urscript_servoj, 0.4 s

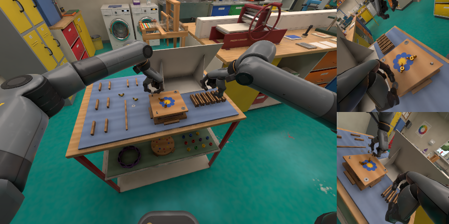R joints 45 74 -35 121 73 -66 25, 577 -194 167, 1 0 -100, 86 51 1, 17, tips 17 23 108, 26 70 109, 6 43 75, -13 40 67. L joints 81 41 -69 72 101 -72 -30, 662 76 103, -8 23 -97, -25 94 25, 6, tips 18 -29 108, 25 -57 109, 6 -45 63, -14 -43 56. Torso joints 567. Base. Head 0 47. Camera 131 -1 521, 68 -1 -73, -1 -100 0
servoj([0.7836, 1.2965, -0.6081, 2.1182, 1.2731, -1.1485, 0.4304]) # right
rq_move(209) # right
set_thumb([0.017, 0.023, 0.108]) # right
set_index([0.026, 0.070, 0.109]) # right
set_middle([0.006, 0.043, 0.075]) # right
set_ring([-0.013, 0.040, 0.067]) # right
servoj([1.4175, 0.7224, -1.2085, 1.2502, 1.7580, -1.2508, -0.5314]) # left
rq_move(240) # left
set_thumb([0.018, -0.029, 0.108]) # left
set_index([0.025, -0.057, 0.109]) # left
set_middle([0.006, -0.045, 0.063]) # left
set_ring([-0.014, -0.043, 0.056]) # left
set_torso([0.567])
set_base([0.000, 0.000, 0.0000])
set_head([-0.0085, 0.8189])

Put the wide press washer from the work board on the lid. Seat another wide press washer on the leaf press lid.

servoj([0.7576, 1.3923, -0.5459, 2.1159, 1.3117, -1.1666, 0.4975]) # right
rq_move(208) # right
set_thumb([0.017, 0.022, 0.108]) # right
set_middle([0.006, 0.044, 0.074]) # right
set_ring([-0.013, 0.040, 0.066]) # right
servoj([1.4437, 0.6509, -1.2166, 1.1437, 1.7445, -1.2629, -0.5631]) # left
rq_move(255) # left
set_thumb([0.020, -0.039, 0.104]) # left
set_index([0.024, -0.048, 0.104]) # left
set_ring([-0.013, -0.043, 0.056]) # left
set_base([0.000, 0.000, 0.0006])
set_head([-0.0061, 0.8186])
